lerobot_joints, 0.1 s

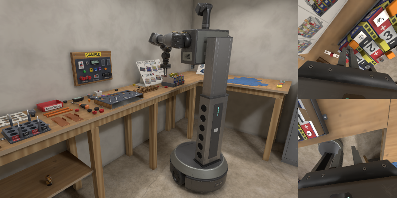R joints 105 38 -118 108 -69 6 -44, 501 -290 1033, 0 0 -100, 38 -92 0, 27. L joints 95 3 -116 81 -65 9 -48, 548 60 974, 0 0 -100, -60 -80 0, 9. Torso joints 845. Base. Camera -1140 1154 1321, 84 -44 -30, -46 -89 0
{"right_j1.pos": 105.2, "right_j2.pos": 38.4, "right_j3.pos": -118.1, "right_j4.pos": 108.3, "right_j5.pos": -68.8, "right_j6.pos": 5.7, "right_j7.pos": -44.3, "right_grip.pos": 24, "left_j1.pos": 95.0, "left_j2.pos": 3.4, "left_j3.pos": -116.1, "left_j4.pos": 80.9, "left_j5.pos": -65.1, "left_j6.pos": 9.0, "left_j7.pos": -48.5, "left_grip.pos": 8, "t1.pos": 845.1, "forward.pos": 0.0, "left.pos": 0.0, "turn_left.pos": 0.0}

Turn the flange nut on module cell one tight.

{"right_j1.pos": 105.1, "right_j2.pos": 38.2, "right_j3.pos": -118.1, "right_j4.pos": 107.6, "right_j5.pos": -68.7, "right_j6.pos": 5.9, "right_j7.pos": -44.8, "right_grip.pos": 24, "left_j1.pos": 94.2, "left_j2.pos": 2.7, "left_j3.pos": -117.7, "left_j4.pos": 79.3, "left_j5.pos": -63.6, "left_j6.pos": 9.3, "left_j7.pos": -54.3, "left_grip.pos": 0, "t1.pos": 845.0, "forward.pos": 0.0, "left.pos": 0.0, "turn_left.pos": 0.0}
